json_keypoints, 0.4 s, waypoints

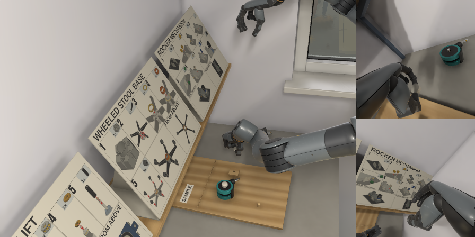R 584 -33 1379, 15 6 -99, 97 -20 14, 31, tips 17 23 123, 26 71 125, 6 70 124, -13 40 66. L 628 4 831, 1 0 -100, -82 57 -1, 6, tips 15 -29 107, 25 -60 108, 6 -45 64, -13 -42 57. Base. Camera 73 1160 1956, 47 -66 -59, -85 -52 -10
{"right": {"points": [565.4, -39.9, 1497.7, 558.8, -27.8, 1375.8, 608.7, -37.8, 1382.9], "thumb": [16.5, 22.7, 123.5], "index": [25.7, 70.9, 124.5], "middle": [5.6, 70.1, 124.2], "ring": [-13.1, 40.4, 66.2]}, "left": {"points": [627.4, 4.1, 951.4, 617.3, 11.2, 831.3, 639.0, -3.8, 831.5], "thumb": [15.0, -29.5, 106.8], "index": [25.1, -59.7, 108.3], "middle": [5.6, -45.0, 63.6], "ring": [-13.5, -42.0, 56.6]}, "base": [0.0, 0.0, 0.000]}

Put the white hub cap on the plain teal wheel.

{"right": {"points": [565.5, -39.7, 1497.7, 558.6, -27.5, 1375.8, 608.9, -37.7, 1382.9], "thumb": [16.6, 22.5, 123.5], "index": [25.5, 70.9, 124.5], "middle": [5.6, 69.9, 123.9], "ring": [-13.3, 40.7, 66.3]}, "left": {"points": [597.4, -118.8, 960.4, 589.9, -112.9, 840.4, 605.8, -125.1, 840.5], "thumb": [20.5, -46.4, 98.8], "index": [24.1, -42.6, 97.5], "middle": [5.6, -45.1, 63.4], "ring": [-13.2, -41.2, 57.0]}}
